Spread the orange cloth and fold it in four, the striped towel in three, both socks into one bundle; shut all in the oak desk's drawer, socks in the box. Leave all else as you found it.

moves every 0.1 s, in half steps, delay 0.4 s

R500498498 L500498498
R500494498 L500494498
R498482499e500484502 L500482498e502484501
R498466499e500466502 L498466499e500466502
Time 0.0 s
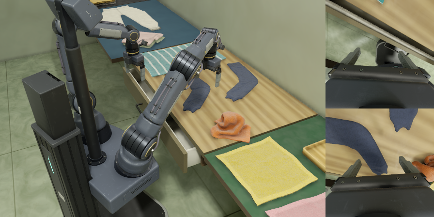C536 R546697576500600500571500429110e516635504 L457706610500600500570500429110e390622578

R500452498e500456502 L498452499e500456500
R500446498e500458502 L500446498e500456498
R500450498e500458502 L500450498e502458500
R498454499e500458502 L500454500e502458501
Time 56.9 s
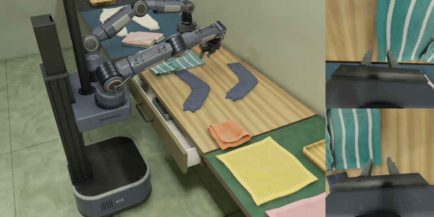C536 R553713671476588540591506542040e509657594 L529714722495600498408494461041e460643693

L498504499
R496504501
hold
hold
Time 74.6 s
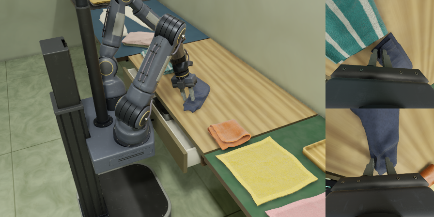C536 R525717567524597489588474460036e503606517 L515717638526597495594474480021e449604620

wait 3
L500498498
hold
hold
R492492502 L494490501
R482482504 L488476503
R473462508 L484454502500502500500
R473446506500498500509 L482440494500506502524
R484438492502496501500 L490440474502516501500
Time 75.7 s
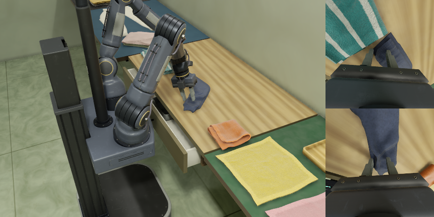C536 R525717567524597489588474460036e503606517 L515717638525597495594474480036e449604620

R501442469507492503500 L498456449505530503500
R523456439511488504500 L508476422509546504500
R538472417512486505500 L512494405512556505500
R546484407514484507500 L514504396512560505500
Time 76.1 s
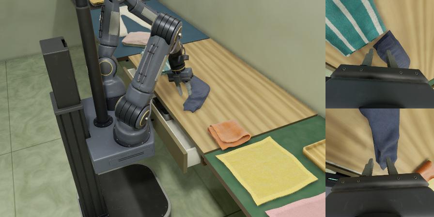C536 R520708569524597490588474461036e500604514 L512707637525597494594475477036e442601618

R547486405514482507500 L514506394512562505500
R547486405514482505500 L514506394512562505500
R547486405514482505500 L514506394510562506500
R547486405514482507500 L516506395510562506500
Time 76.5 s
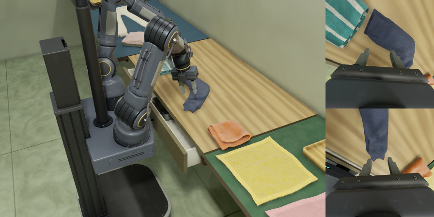C536 R526700555521598500593480468045e495600495 L514703620519598493581480444060e439600615

R549486402516482507500 L516506393512562505500
R547486405515480505500 L514506396512560505500
R547486405514480505500 L514506396510562506500
R547486405514480505500 L514506396510562506500
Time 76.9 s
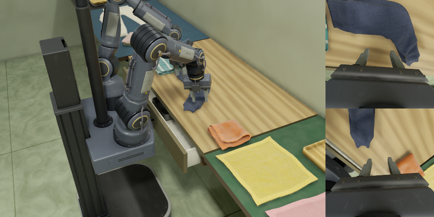C536 R536697535515598513597488478045e486600477 L517705598512599494547489413060e446600610

R547486405514482505500 L514506396512562505500
R544488409514482505500 L512506405510556506500
R540488419512484505500 L510504420507548504500
R530490437509486504500 L507502443505534503500
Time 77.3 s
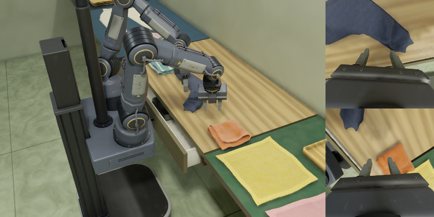C536 R547694514508596526599495490045e479600471 L521706575506600499503498400060e457602602

R516494463504492501500 L503500470504518501500
R507496484502496500500 L500500490502508500500
R501498496500498500500 L499500496
hold
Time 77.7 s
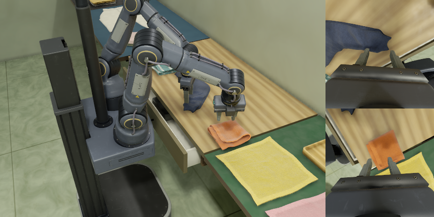C536 R557692495500593536600499502045e485601471 L524707556502600504465505407060e467606591

hold
hold
hold
R497496503 L497498503
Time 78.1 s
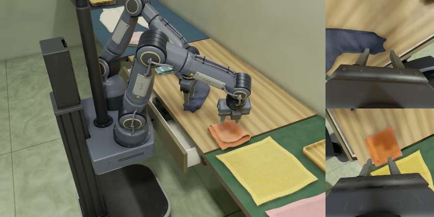C536 R558692492498593538600500505045e489602471 L524708553502600506459506409060e469607589

L497498505
hold
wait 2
L499510502
L499524504
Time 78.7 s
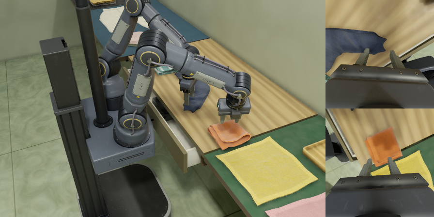C536 R558691492498593537600500505045e488602471 L524708554502600506460506409060e469607589

L499540506
L499546506
L499544504
L499536502
L498524500
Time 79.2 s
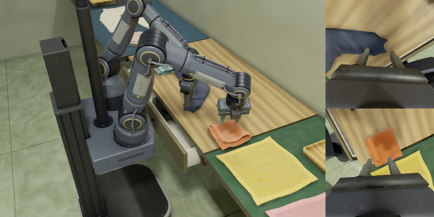C536 R558691492498593537600500505045e488602471 L524711554502600506460506409060e470607589

L498514500
hold
L496504501500500500460
L496504501500500500460
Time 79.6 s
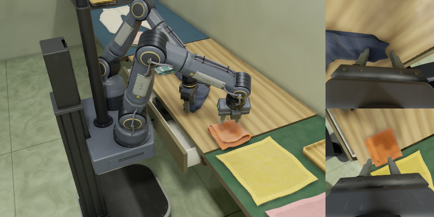C536 R558691492498593537600500505045e488602471 L524720555502600506460506409060e475610587

L496504501500500500460
L499502502500500500460
L496502501500500500490
L496504499498500500490
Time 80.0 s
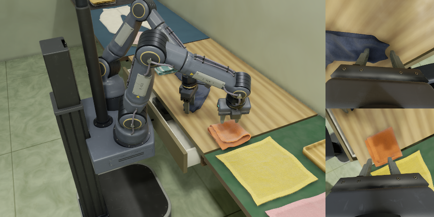C536 R558691492498593537600500505045e489602471 L524721555502600505460506409059e475611586

L496504499498500500493
L497504503500500502490
L497504503500500502490
L496504501500500500491
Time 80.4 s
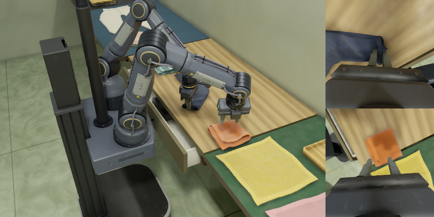C536 R558691492498593537600500505045e489602471 L525721555503600506460506409015e475611586

L496504499498500500495
hold
hold
L499504502500500500500
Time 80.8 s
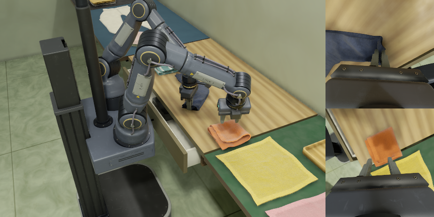C536 R558691492498593537600500505045e489602471 L525721555502600506460506409006e475611587

hold
hold
hold
hold
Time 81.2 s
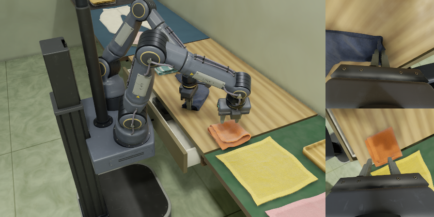C536 R558691492498593537600500505045e489602471 L525721555502600505460506409004e475611587

L498494509498498500500
L502480518498494500500
L508456535496486499500
L514434550494482499500
L516426560494478499500
L518424568494476499500
